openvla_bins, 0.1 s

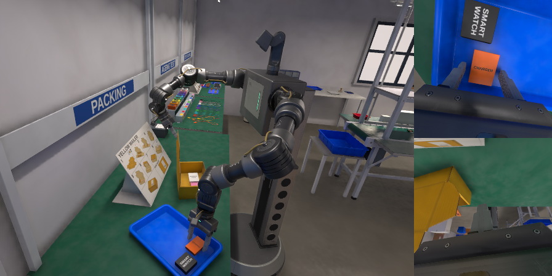R -188 -14 1382, 49 82 29, -8 -29 96, 0. L -38 408 895, -23 94 24, -75 -33 57, 70. Base. Camera 774, 8 -90 -42

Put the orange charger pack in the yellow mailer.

128 128 128 128 128 128 0 128 129 129 128 128 127 155 128 128 128
